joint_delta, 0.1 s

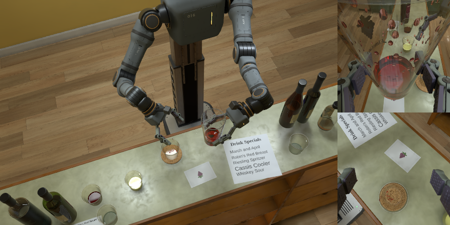R joints 31 40 102 70 -93 -26, 586 -272 1308, 46 50 -73, 72 -70 -2, 106. L joints 68 -17 43 55 -79 118, 684 -161 1392, 14 -92 -35, -99 -15 0, 70. Torso joints 942. Camera 1261 -418 2504, -54 10 -83, 30 95 -8

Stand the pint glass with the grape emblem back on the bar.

R634422432480419477500 L498500505500498502488
